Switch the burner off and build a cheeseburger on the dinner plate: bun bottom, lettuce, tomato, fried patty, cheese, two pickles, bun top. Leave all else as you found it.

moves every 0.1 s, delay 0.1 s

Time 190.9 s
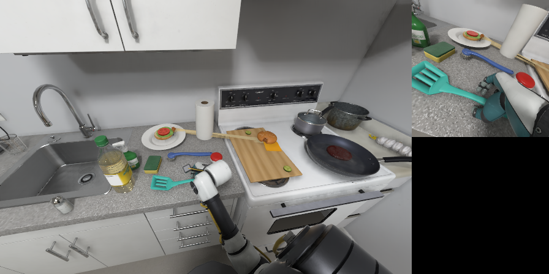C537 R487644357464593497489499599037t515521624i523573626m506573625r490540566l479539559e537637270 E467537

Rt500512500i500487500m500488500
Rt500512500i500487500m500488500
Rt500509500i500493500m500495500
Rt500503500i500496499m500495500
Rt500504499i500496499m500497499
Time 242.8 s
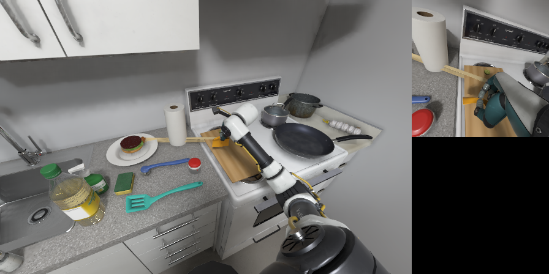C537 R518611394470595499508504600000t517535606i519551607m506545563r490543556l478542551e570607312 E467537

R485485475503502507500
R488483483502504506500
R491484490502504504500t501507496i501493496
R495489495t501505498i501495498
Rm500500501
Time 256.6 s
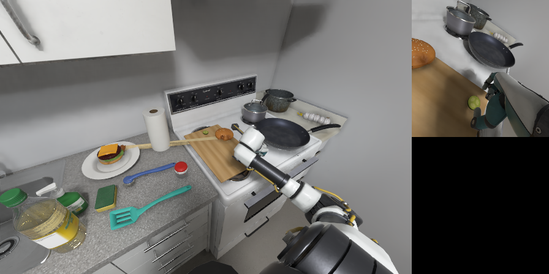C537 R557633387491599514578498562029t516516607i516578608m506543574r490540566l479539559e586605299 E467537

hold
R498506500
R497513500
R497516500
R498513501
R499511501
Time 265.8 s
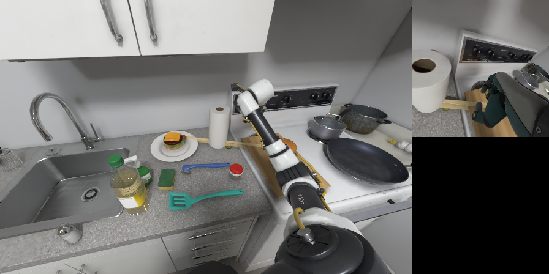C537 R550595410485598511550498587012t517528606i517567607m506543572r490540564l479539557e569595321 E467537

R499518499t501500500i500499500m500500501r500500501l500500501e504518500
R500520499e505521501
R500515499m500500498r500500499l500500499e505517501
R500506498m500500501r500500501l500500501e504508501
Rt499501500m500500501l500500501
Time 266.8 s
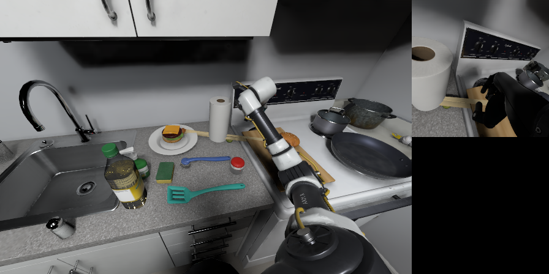C538 R551594408485598511550498587011t517528606i517566607m506543574r490540566l478539559e572594320 E467537

R493516505500497501500t498489501i499511500
R491527506500495501500t498490500
R490533507501494501500t499495499
R487540507501492503500t501498500
R486543507501492504500
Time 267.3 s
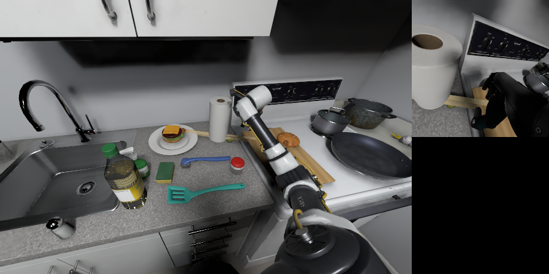C538 R548605411483598510544498590028t515517607i516577607m506543574r490540566l478539559e571599318 E467537

R487542506502492504500
R488539505502493504500
R490533504502495503500
R490527504502497502500
R490521504
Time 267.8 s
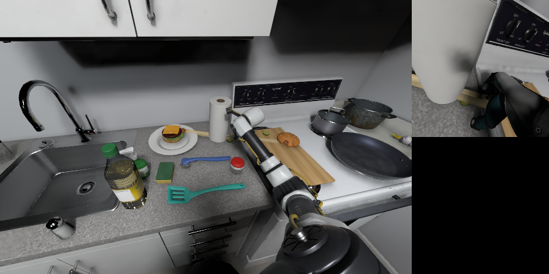C538 R541626414475596509532499595029t516516607i516577607m506543574r490540566l478539559e569606313 E467537

R490516503
R493507502
R497501500
hold
hold
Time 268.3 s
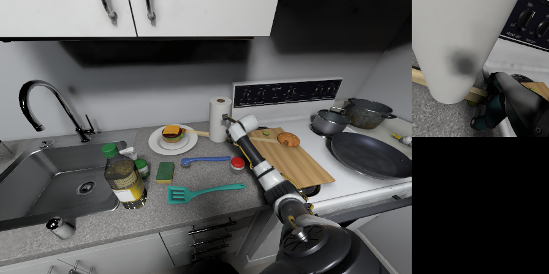C538 R538633416474596510531498595029t516516607i516577607m506543574r490540566l478539559e563610312 E467537

hold
R496502501
R492506503
R491509502
R494509501
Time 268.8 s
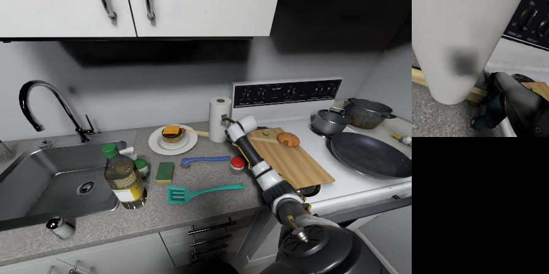C538 R536635417474596510531498595029t516516607i516577607m506543574r490540566l478539559e561611313 E467537

R497507500
R498506500
R499505499
R499503499
hold
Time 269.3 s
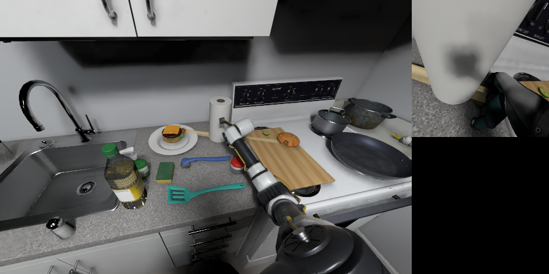C538 R535639418474596510531498595028t516516607i516577607m506543574r490540566l478539559e558612312 E467537

Rt499500500
hold
Rt501511500i501488501
Rt500503500i500498500
Rt500506499i500497499m500500497r500500497l501500498
R500502499t500504499i500499498
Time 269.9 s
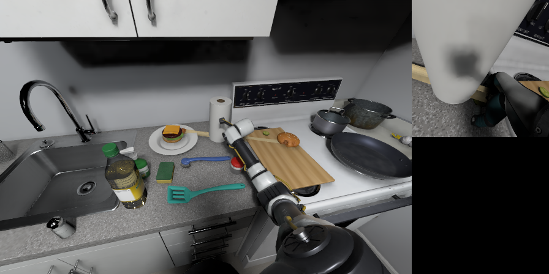C538 R535639418474596510531498595020t517522607i517571608m506543574r490540566l478539559e558612313 E467537

Rm500500497r500500497l501500497
Rm500500497r500500497
Rt499503500i500498500m500500497l500500498
Rm500500497r500500497l500500498
Ri500498500m500500497l500500498
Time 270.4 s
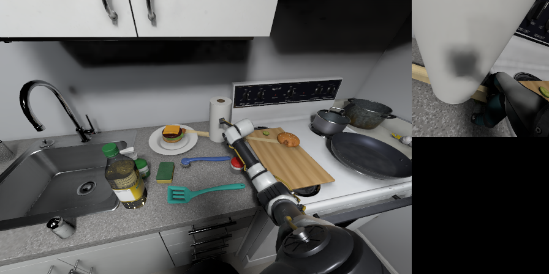C538 R535640418474596510531498595017t517524605i517570607m506543569r490540561l479539555e558612313 E467537

Rt500503500i500497500m500500497r500501498l500501498
Rl500501498
Rm500501498r499501499
Rm500501500r499501499
R500500499i500499500r500501500l500500501
Rm500500502r500500501
R500499499t500502500m500499503r500500502l500500502
R500497499r500499502
R500494498t500501500m500500502r500500502l501499502
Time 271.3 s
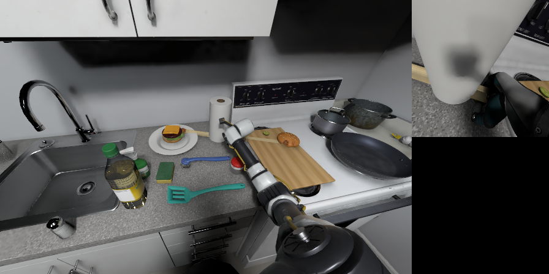C538 R535639418474596510531498595016t517525606i517570607m506544567r490541560l478540554e558612312 E467537

R500491498m500500502r500500502
R501488497
R502484495l500500501
R503483492m500500501r500500501
R504482490
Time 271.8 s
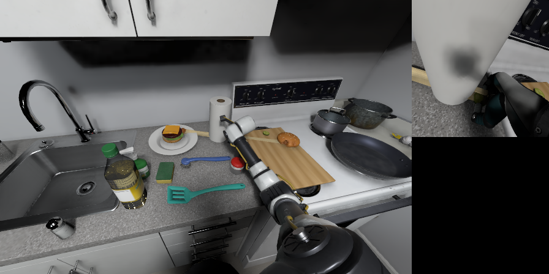C538 R536635417474596510532498595016t517525606i517569607m506544570r490541562l479540556e560611312 E467537

R506482488
R506483487
R505486487
R502490491
hold
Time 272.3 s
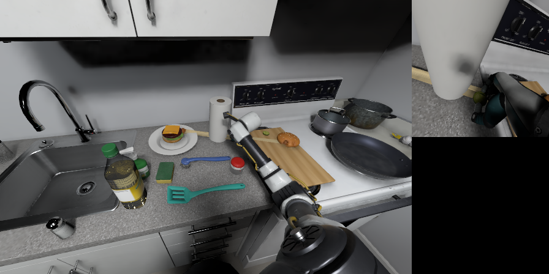C538 R538628412474596511532498595016t517526606i517569607m506544570r490541563l479540557e568608311 E467537

hold
hold
Rm500500501
R499497497
R497493491500500501500
R493488483
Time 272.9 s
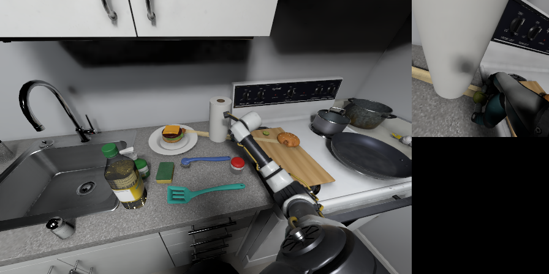C538 R538627411474596510532498595015t517526606i517569607m506544571r490541563l479540557e570608310 E467537

R485485474500499502500
R477482469499498502500
R468481468498498501500
R461480471498498500500
R455479478497499500500
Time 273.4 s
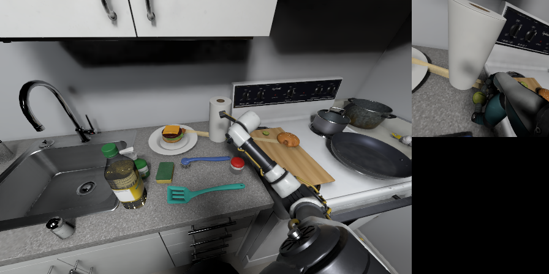C538 R529620399472595509530500595015t517526606i517569607m506544571r490541563l479540557e573609307 E467537

R452478484
R449482493497500500500
R448488502496499499500
R448494511497497498500
R450499517498496497500
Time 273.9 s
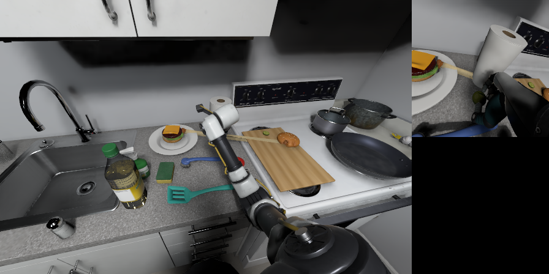C538 R506612393472596504529504596015t517526606i517569607m506544571r490541563l479540557e538617312 E467537

R452503522499495497500
R454504526500493497500
R456504529502491498500
R457504531503490499500
R459505532503489500500
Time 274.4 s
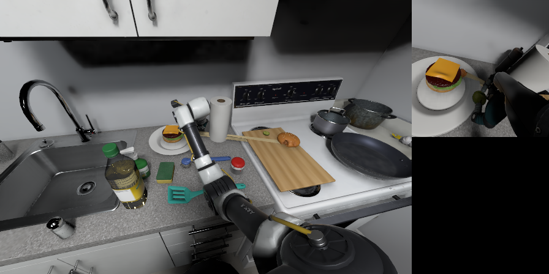C538 R482614405476597499518505598015t517526606i517569607m506544571r490541563l479540557e512607316 E467537

R460506532504489501500
R464507529504490503500t500501500
R469507526504491503500l500500501
R477508519504493503500t500502501i500497501m500500503r500499504l500499503
R488506509t499500500i500499500m500500502r500499503l500500502
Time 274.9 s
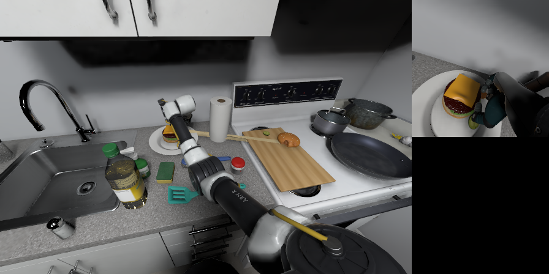C538 R463618420475597499500501600014t517526606i517568607m506544571r490541563l478540557e501591322 E467537

Ri500499500m500500502l501500502
Rt500501500i500499500l501500500
R500498498500500500500t500499500i500500501m500500499r500500499
Rt500498503i499502504m500500499
Rt501491511i498512512
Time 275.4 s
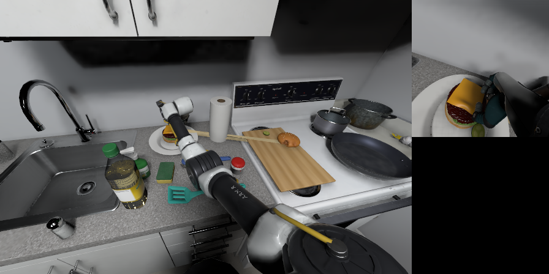C538 R459620423474596500497499600012t517527606i517567608m506543574r490540566l479539559e500588323 E467537

Rt502478517i497526516m500500501
Rt498468514i499533511r500500501
Rt499474507i501522504l500500501
Rt498484500m500500501
Rt499493498i501504499
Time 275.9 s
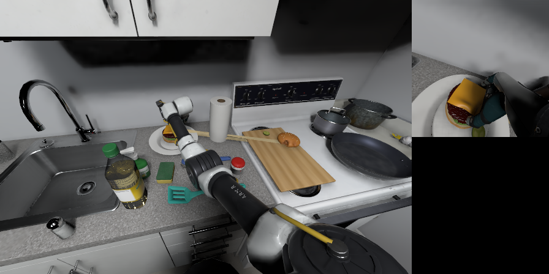C538 R459620423474597500496499600057t517499625i514599625m506543574r490540565l479539559e500588323 E467537

Rt499496499i500503499
hold
R501497498500501500500t499511501i499493501
R503496495500504500500t499516501i499489501
R506495491501507501500t500514501i500487501
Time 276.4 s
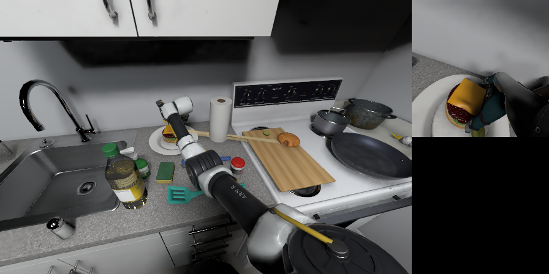C538 R459619423474597500497499600068t515491624i515604624m506543574r490540566l479539560e500588323 E467537

R508495486501511501500t500511500i500487500
R511495484501514502500t500513500i500487500
R512495482501517502500t500513500i500488500
R513496480501518502500t500501500i500498500
R513497480501519502500t501508499i501491499m500500498r500500499l500500499
